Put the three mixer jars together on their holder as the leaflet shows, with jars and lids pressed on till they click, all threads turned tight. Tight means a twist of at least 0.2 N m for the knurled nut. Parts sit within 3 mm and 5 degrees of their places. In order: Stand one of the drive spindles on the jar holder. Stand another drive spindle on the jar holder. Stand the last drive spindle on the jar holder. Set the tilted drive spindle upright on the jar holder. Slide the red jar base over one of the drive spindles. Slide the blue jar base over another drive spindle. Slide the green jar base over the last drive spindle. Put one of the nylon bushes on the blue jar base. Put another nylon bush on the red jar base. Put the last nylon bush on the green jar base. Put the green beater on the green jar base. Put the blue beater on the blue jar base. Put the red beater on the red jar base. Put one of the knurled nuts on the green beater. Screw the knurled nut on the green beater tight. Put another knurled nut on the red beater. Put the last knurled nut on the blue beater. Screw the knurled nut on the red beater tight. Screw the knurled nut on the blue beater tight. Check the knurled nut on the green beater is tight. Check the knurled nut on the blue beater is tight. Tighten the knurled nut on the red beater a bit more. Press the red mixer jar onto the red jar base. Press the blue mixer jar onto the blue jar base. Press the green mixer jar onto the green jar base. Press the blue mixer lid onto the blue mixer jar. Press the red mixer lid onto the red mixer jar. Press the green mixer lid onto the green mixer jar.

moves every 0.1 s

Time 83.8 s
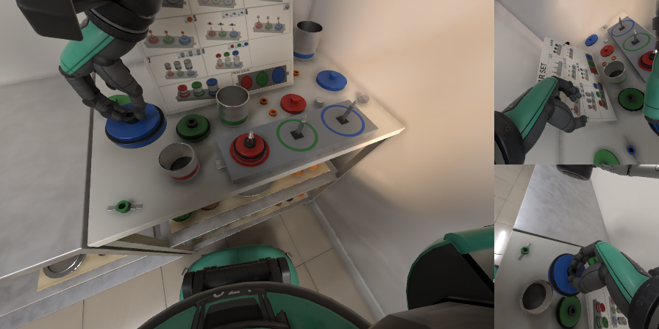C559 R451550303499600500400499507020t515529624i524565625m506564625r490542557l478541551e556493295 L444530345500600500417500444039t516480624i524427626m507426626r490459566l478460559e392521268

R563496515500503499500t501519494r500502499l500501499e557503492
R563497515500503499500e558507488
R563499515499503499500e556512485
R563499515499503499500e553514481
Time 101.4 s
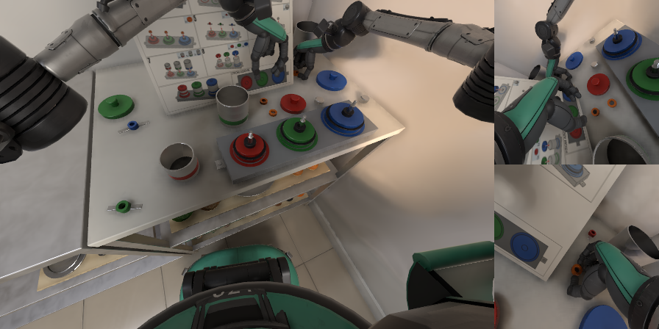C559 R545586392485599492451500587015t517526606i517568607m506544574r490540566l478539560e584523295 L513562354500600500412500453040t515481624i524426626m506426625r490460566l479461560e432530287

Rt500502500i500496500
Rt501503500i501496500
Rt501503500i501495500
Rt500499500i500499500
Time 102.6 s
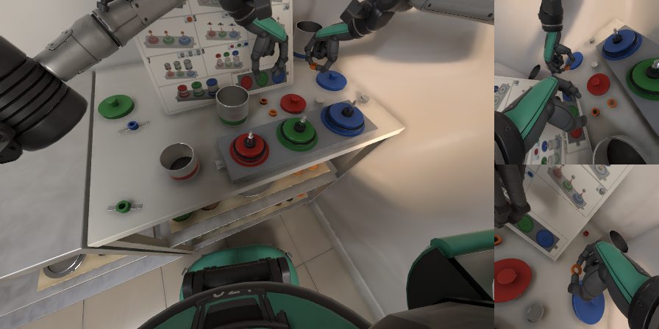C559 R554570374494600499450498587009t517529606i518564608m506544568r490540560l479539555e605512278 L513562354500600500412500453040t515481624i524426626m506426625r490460566l479461560e432530287

R523479442500494498500m500500497r500501497l500501498e538504451
R519480442497488502500e532514453
R517482443495483505500m500500497l500501498e524518458
R515484445494481505500m500501498r499501498
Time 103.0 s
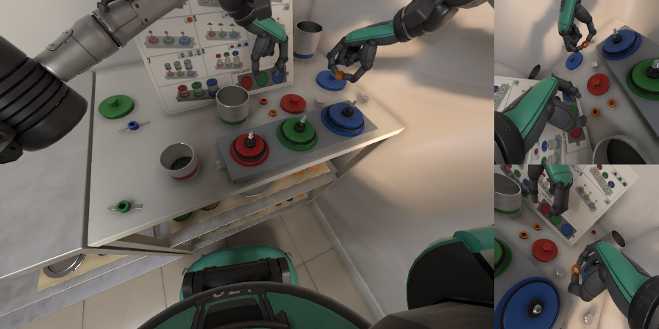C559 R562562350493600497438498578009t517530606i518564608m506544565r490541558l479540552e619516258 L513562354500600500412500453040t515481624i524426626m506426625r490460566l479461560e432530288

R513486450494481505500
R510492460494484504500
R507498473495489503500m500501499r500502499l500501499
R504505486497494501500
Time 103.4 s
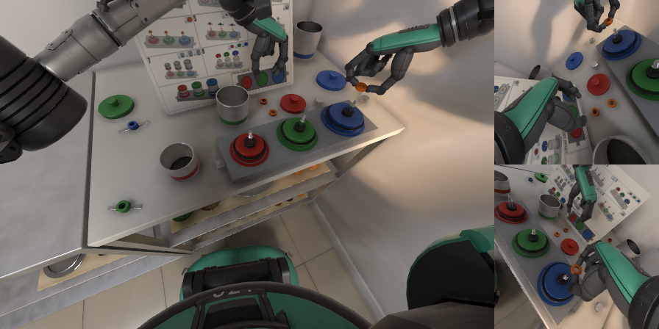C559 R566558333489599488423499563010t517530606i518564608m506545563r490542556l478541551e623522248 L513562354500600500412500453040t515481624i524426626m506426625r490460566l479461560e432530288

R502508494
R500509498498499500500
R500507500
hold
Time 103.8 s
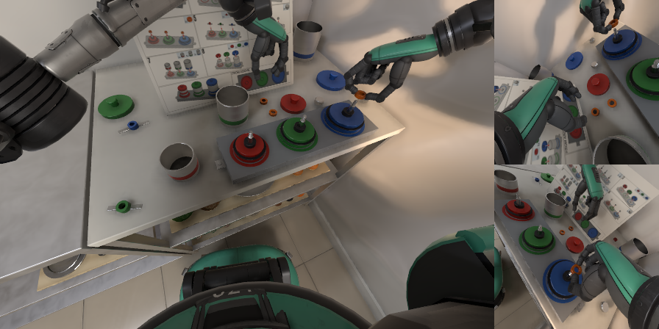C559 R567561331489598486421500561010t517530606i518564608m506545563r490543556l478542551e623523248 L513562354500600500412500453040t515481624i524426626m506426625r490460566l479461560e432530287

hold
hold
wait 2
Lt500503501i500495501m499504498
Lt499513502i497485502m499517487
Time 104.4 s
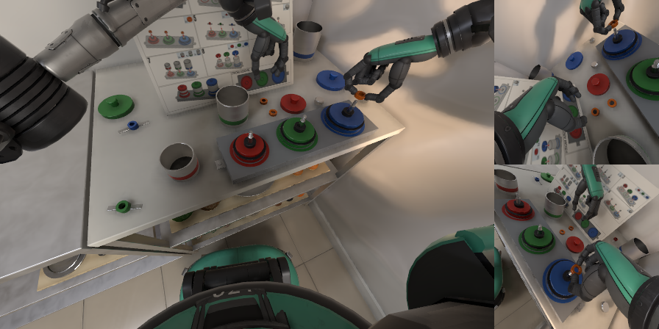C559 R567562331489598486421500561010t517530606i518564608m506545563r490543556l478542551e623523248 L513562354500600500412500453042t515483625i524423627m506429624r490460566l479461560e432530287

Lt500523501i495475500m499529467
Lt500526498i493476497m500523459
Lt500518497i494485496m501511466
Lm501503485
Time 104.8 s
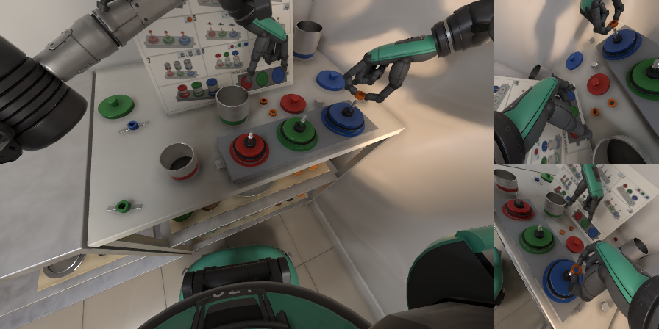C559 R567562331489598486421500561010t517530606i518564608m506545563r490543556l478542551e623523248 L513562354500600500412500453069t515510624i516396624m506457579r490460566l479461560e432530287

Lt500504499m501501494
Lm500500497
R500501500 Lt500498501i500503501
R500505499500500499500 L500500500500499500500t500492501i500508501
R500510499500500498500 L500500500500498500500t500488501i500511501
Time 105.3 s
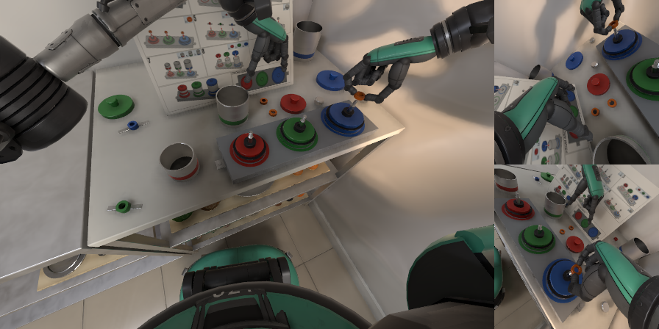C559 R567562331490598486421501561010t517530606i518564608m506545563r490543556l478542551e623523248 L513562354500600500412500453067t515510624i515399625m506457575r490460566l479461560e432530287

R500512499 L500500500500498500500t500487501i500512499
R500513500 Li500513491
R500512500 L500501499i500514484
R500512500 Lt500499497i501511485
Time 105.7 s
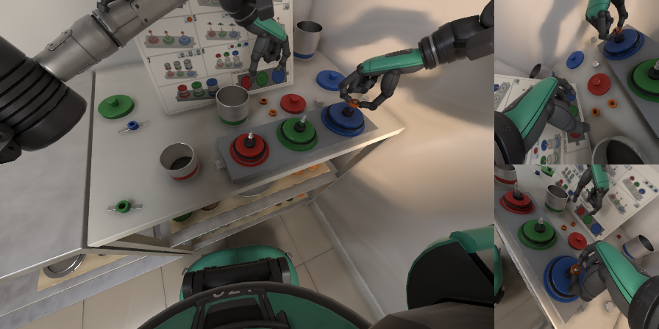C559 R567568331491599486421501561010t517530606i518564608m506545563r490543556l478542551e623524248 L513562354500600500413500451044t515496625i515418616m506457575r490460566l479461560e432530287

R500512499 L500502500500501500500t500495493i501509492
R500510499 L500502500500502500500t501490485i501503497
R500506500 L500504500500502500500t501490484i501503499
L500505499t501490489
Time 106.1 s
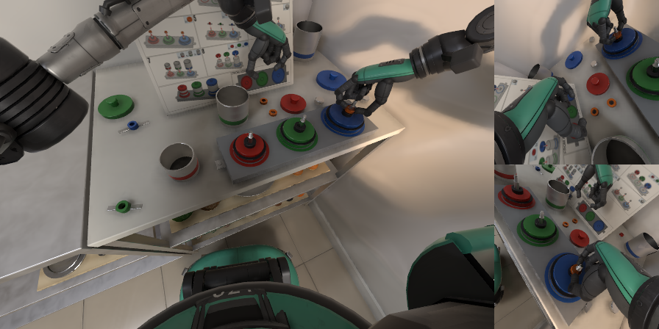C559 R567572331491599486421501561010t517530606i518564608m506545563r490543556l478542551e623524247 L513563354500600500412500453030t516486611i517426607m506457575r490460566l479461560e432531287

L500507499t499501502i500502500
L500509500t499498502i500506499m500500498r500500499l500500499
L500512500t500498497i500501500m500499500r500499500l500499500
L500513499t501498495i500499500r500500501l500500501
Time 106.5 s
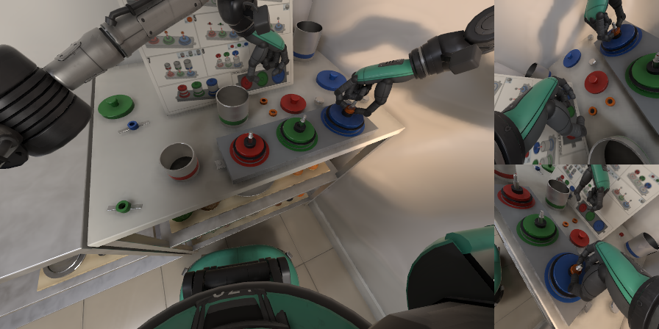C559 R567572331491599486421501561010t517530606i518564608m506545563r490543556l478542551e623524247 L513566354500600500412500453025t515483611i517430607m506457573r490460565l479461559e432533287

L499514499m500500501r500500501l500500501
L499515500t500498499
L500517500t500495499i501504499m500500499r500500499l500500499
L500518500t500499500i500499500m500500499r500500499
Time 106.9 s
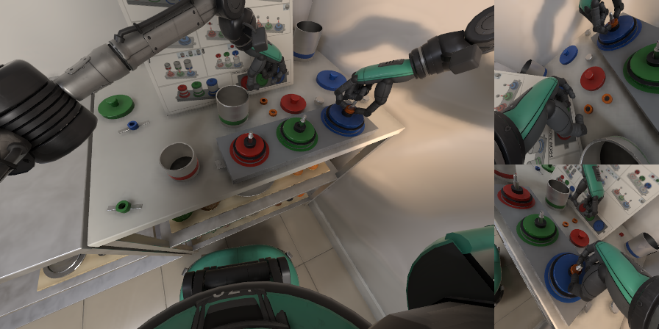C559 R567572331491599486421501561010t517530606i518564608m506545563r490543556l478542551e623524247 L513574354500600500412500453022t516479606i517429607m506456574r490460566l478461560e431536287

L500520499t500499500i500501500
L500521500i499498501m500500501r500500501
L500520500r500500501
L500516500
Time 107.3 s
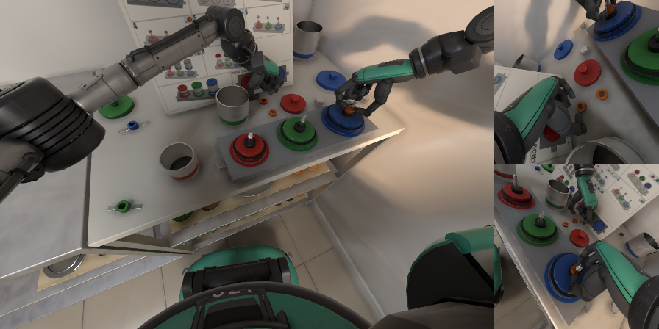C559 R567572331491599486421501561010t517530606i518564608m506545563r490543556l478542551e623524247 L513582354500600500412500453021t516478606i517428608m506456574r490460566l478461559e432541286

L500512499e498502499
L500508499
L500503500
hold
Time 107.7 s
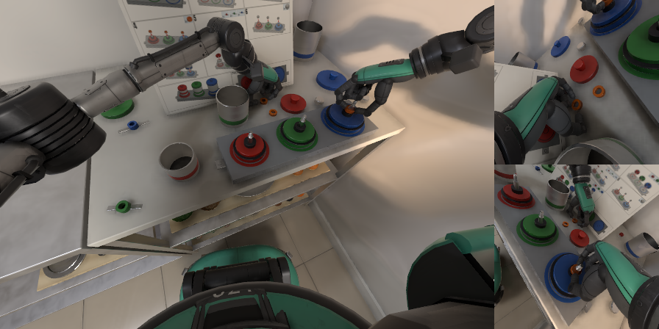C559 R567572331491599486421501561010t517530606i518564608m506545563r490543556l478542551e623524247 L513586354500600500412500453021t516478606i517428608m506456575r490460566l478461559e431541286

hold
R500500500500499500500t500502499i500497499 L500501499501498500500t501495500i501505500
R500499500500498500500t500501500i500499500 L501501499
Rt500499500i500501500 L500501499500498500500i501505500
